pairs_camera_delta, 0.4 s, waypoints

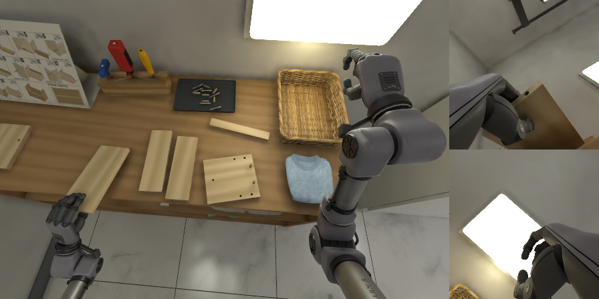R 294 -184 474, 3 -40 92, -9 -91 -40, 8, tips 16 30 108, 22 62 109, 5 43 74, -11 40 66, -27 38 59. L -445 155 615, 22 -88 41, 0 42 91, 8, tips 17 -35 123, 21 -58 127, 5 -57 125, -11 -55 122, -30 -55 109. Base. Head 0 66. Camera 1466, 0 -41 -91

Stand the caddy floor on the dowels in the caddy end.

R: position x=+0 y=+0 z=+0 grip=-1 thumb thumb_x=+0 thumb_y=+0 thumb_z=+0 index index_x=+0 index_y=+0 index_z=+0 middle middle_x=+0 middle_y=+0 middle_z=-1 ring ring_x=+0 ring_y=+0 ring_z=+0 little little_x=+0 little_y=+0 little_z=+0 | L: position x=+0 y=-3 z=-7 rotation rx=+0.5 ry=+0.1 rz=-0.1 grip=-8 thumb thumb_x=+4 thumb_y=-42 thumb_z=-24 index index_x=-3 index_y=+32 index_z=-16 middle middle_x=+0 middle_y=+13 middle_z=-7 ring ring_x=+1 ring_y=+7 ring_z=-3 little little_x=-2 little_y=+2 little_z=+0 | base forward=+0 left=+0 turn_left=+0.0
